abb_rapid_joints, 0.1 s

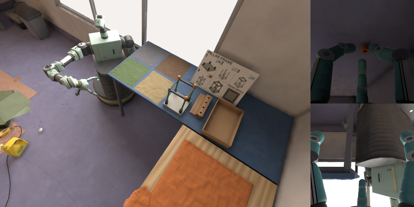R joints 99 51 -82 88 -89 122 0, 438 -218 759, -35 51 -79, -94 -17 30, 142, tips 0 -82 147, 71 41 147, -71 41 147. L joints 1 7 31 42 10 -34 -37, 272 440 38, 22 22 -95, -95 27 -15, 30, tips 0 23 146, 20 -11 147, -20 -11 147. Torso joints 6. Base. Camera 1395 -72 1875, -48 24 -85, 34 94 7
T_ROB_R: MoveAbsJ [98.6,50.5,-82.0,88.4,-88.8,122.5,0.0], vmax, fine, tool0;
T_ROB_R: g_MoveTo 142.1;
T_ROB_R: Set_thumb [0.0,-82.1,146.6];
T_ROB_R: Set_index [70.6,40.8,147.0];
T_ROB_R: Set_middle [-70.6,40.9,146.8];
T_ROB_L: MoveAbsJ [1.4,7.2,30.5,41.9,10.2,-34.0,-37.3], vmax, fine, tool0;
T_ROB_L: g_MoveTo 30.0;
T_ROB_L: Set_thumb [0.0,23.1,146.4];
T_ROB_L: Set_index [20.0,-11.3,146.7];
T_ROB_L: Set_middle [-19.9,-11.5,146.6];
Set_torso [6.4];
Set_base [0.0,0.0,0.0];

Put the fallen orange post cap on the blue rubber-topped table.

T_ROB_R: MoveAbsJ [98.6,50.8,-82.0,88.7,-88.8,122.5,-0.1], vmax, fine, tool0;
T_ROB_R: Set_thumb [0.0,-81.6,146.7];
T_ROB_R: Set_index [69.9,40.4,147.0];
T_ROB_R: Set_middle [-71.5,41.0,146.9];
T_ROB_L: MoveAbsJ [1.2,7.0,30.6,42.8,10.1,-34.4,-37.2], vmax, fine, tool0;
T_ROB_L: g_MoveTo 29.8;
T_ROB_L: Set_thumb [0.0,23.2,146.4];
T_ROB_L: Set_index [19.8,-11.4,146.4];
T_ROB_L: Set_middle [-19.9,-11.9,146.4];
Set_base [9.0,14.1,0.0];
